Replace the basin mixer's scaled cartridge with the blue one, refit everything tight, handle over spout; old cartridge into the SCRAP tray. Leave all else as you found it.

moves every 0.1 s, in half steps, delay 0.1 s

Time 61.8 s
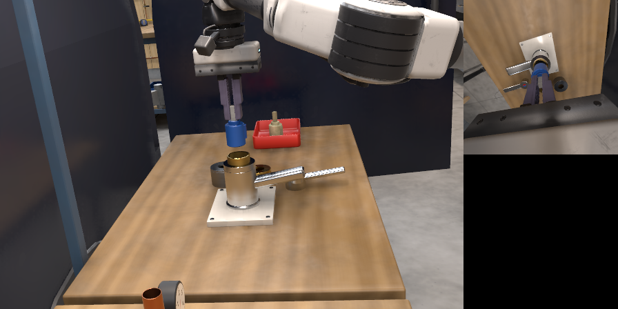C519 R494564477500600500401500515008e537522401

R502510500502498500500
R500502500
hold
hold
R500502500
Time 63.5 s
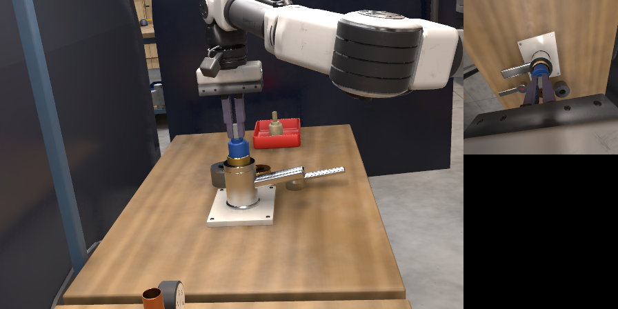C519 R494571477500600499401500514008e536525400

R500512500
R500516502
R500518502
R500518502
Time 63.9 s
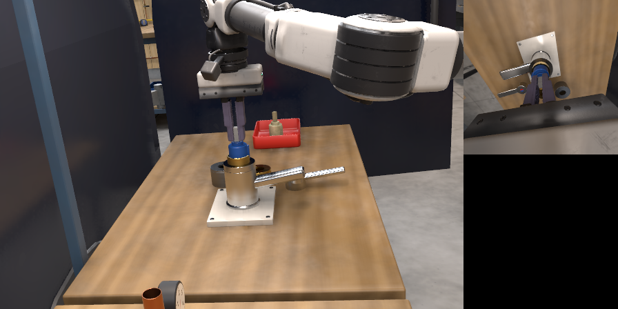C519 R494572477500600500401500514008e536527400

R500518502
R500522502
R500524502
R500528502
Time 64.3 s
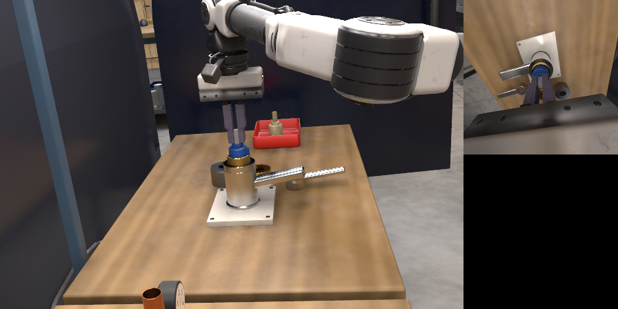C519 R494573477499600500401499514008e536527399

R500532502
R498504502
hold
hold
